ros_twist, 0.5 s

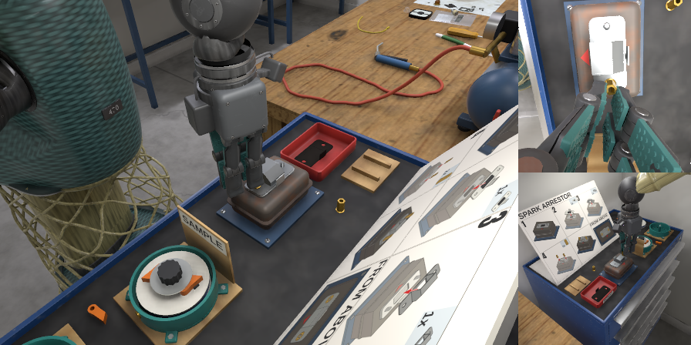R 679 -201 92, 1 0 -100, 83 -56 1, 9. Camera 894 -516 438, -38 64 -67, 88 47 -5

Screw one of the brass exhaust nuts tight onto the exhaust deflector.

twist: {linear: {x: 0.038, y: -0.003, z: 0.000}, angular: {x: -0.01, y: 0.00, z: 1.88}}
gripper: {position: 0.024}
